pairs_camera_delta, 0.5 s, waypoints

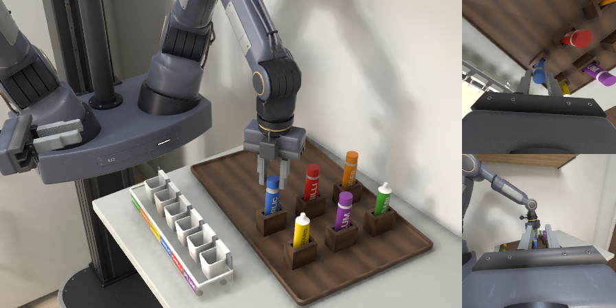R -264 -38 907, 97 -22 3, 15 54 -83, 26. L 85 52 1092, 1 84 55, 93 19 -32, 32. Base. Camera 782, -2 -83 -55

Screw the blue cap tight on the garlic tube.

R: position x=+1 y=+0 z=+0 rotation rx=+0.0 ry=+0.0 rz=+0.0 | L: position x=+1 y=-1 z=+0 rotation rx=-1.0 ry=-54.7 rz=-36.2 | base forward=+0 left=+0 turn_left=+0.0
